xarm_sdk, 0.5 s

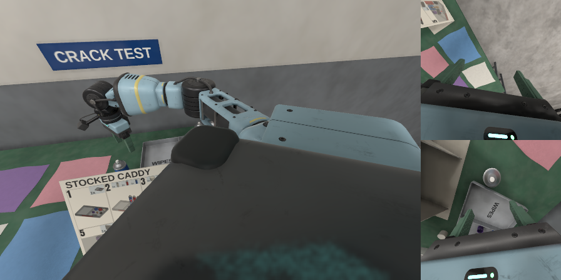R 569 -331 218, 0 0 -100, 99 -17 0, 79. L 525 273 463, 0 0 -100, 0 100 0, 110. Base. Head -63 41. Camera 57 -75 645, 34 -67 -66, -89 -45 0
right.set_servo_cartesian([569.0, -330.5, 218.0, 179.9, 0.2, 80.5])
right.set_gripper_position(613)
left.set_servo_cartesian([524.9, 273.5, 463.4, 179.8, -0.2, 180.0])
left.set_gripper_position(850)
base.move(0.0, 0.0, 0.0)
head.move(-63.0, 41.4)

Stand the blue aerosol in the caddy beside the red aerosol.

right.set_servo_cartesian([589.4, -284.7, 194.5, 179.5, -0.1, 80.3])
left.set_servo_cartesian([524.9, 273.4, 463.4, 179.8, -0.2, 180.0])
head.move(-62.8, 41.4)
